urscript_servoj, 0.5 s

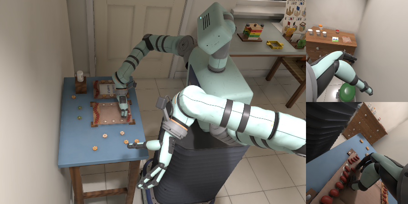R joints 40 62 -56 112 103 -58 -32, 378 -165 6, 0 0 -100, -1 100 0, 12, tips 14 21 91, 15 53 92, 6 37 62. L joints 40 139 -8 127 -116 88 -40, 426 411 479, 83 -2 -55, 16 -95 28, 81, tips 13 10 103, 18 -89 104, 3 -89 105. Torso joints 215. Base. Camera 512 722 1023, -22 -67 -71, -98 17 13
servoj([0.7023, 1.0901, -0.9724, 1.9583, 1.7920, -1.0141, -0.5591]) # right
rq_move(218) # right
set_thumb([0.014, 0.021, 0.091]) # right
set_index([0.015, 0.053, 0.092]) # right
set_middle([0.006, 0.037, 0.062]) # right
servoj([0.7009, 2.4185, -0.1406, 2.2194, -2.0319, 1.5393, -0.6929]) # left
rq_move(0) # left
set_thumb([0.013, 0.010, 0.103]) # left
set_index([0.018, -0.089, 0.104]) # left
set_middle([0.003, -0.089, 0.105]) # left
set_torso([0.215])
set_base([0.000, 0.000, 0.0000])

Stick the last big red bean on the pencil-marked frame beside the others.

servoj([0.7181, 1.0785, -0.9703, 1.9288, 1.8141, -1.0251, -0.5748]) # right
rq_move(232) # right
set_thumb([0.015, 0.026, 0.090]) # right
set_index([0.015, 0.053, 0.091]) # right
set_middle([0.005, 0.037, 0.063]) # right
servoj([0.7027, 2.4188, -0.1421, 2.2206, -2.0320, 1.5394, -0.6926]) # left
